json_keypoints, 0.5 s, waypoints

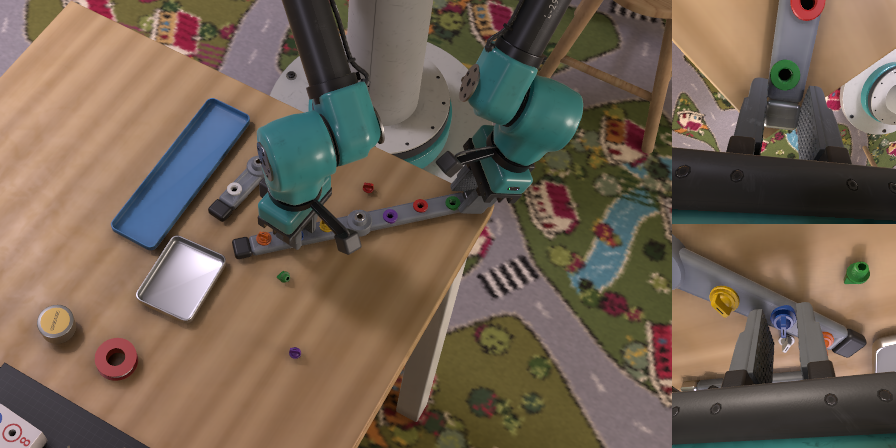R 764 -75 37, 0 0 -100, 88 -47 0, 22. L 667 159 22, 15 -37 -91, -93 -37 0, 27. Camera 1473 47 1301, -50 -5 -87, -13 99 2
{"right": {"points": [764.3, -74.8, 156.8, 745.7, -65.0, 36.8, 782.8, -84.8, 36.8]}, "left": {"points": [648.5, 204.2, 131.7, 645.0, 150.7, 21.8, 688.8, 168.2, 21.9]}}

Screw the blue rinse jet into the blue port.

{"right": {"points": [764.2, -74.6, 157.0, 746.4, -85.8, 37.0, 782.1, -63.6, 37.0]}, "left": {"points": [648.5, 204.3, 131.7, 657.6, 155.7, 21.9, 676.2, 163.1, 22.0]}}
